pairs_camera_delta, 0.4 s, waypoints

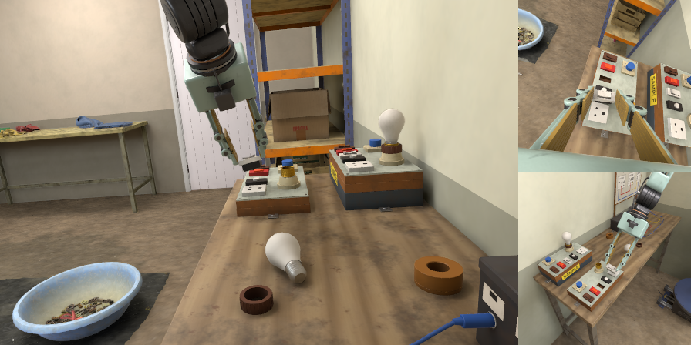R -30 -53 849, 22 64 74, 96 -27 -6, 52. Base. Camera 294, -9 -97 -25

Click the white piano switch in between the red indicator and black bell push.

position x=+20 y=+11 z=+77 rotation rx=+15.8 ry=-1.3 rz=+9.4 grip=-9 | base forward=+0 left=+0 turn_left=+0.0
